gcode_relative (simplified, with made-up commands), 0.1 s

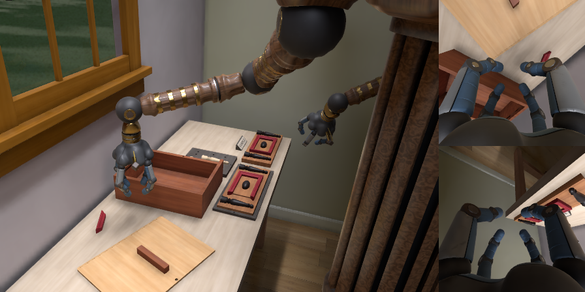R 683 -385 143, 56 -13 -82, 73 54 41, 60, tips 0 -40 179, 40 0 179, 0 40 179, -39 0 179. L 564 480 163, 0 -1 -100, -57 82 -1, 58, tips 0 38 179, 38 0 179, 0 -39 179, -38 0 179. Base. Camera -463 712 867, 78 -42 -46, -45 -89 5

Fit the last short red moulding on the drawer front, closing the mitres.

T1 G91 G1 X0.0 Y0.0 Z0.0 A0.0 B0.0 C0.0 S60.3
T2 G91 G1 X4.7 Y24.1 Z-13.1 A0.2 B0.1 C-2.7 S57.3
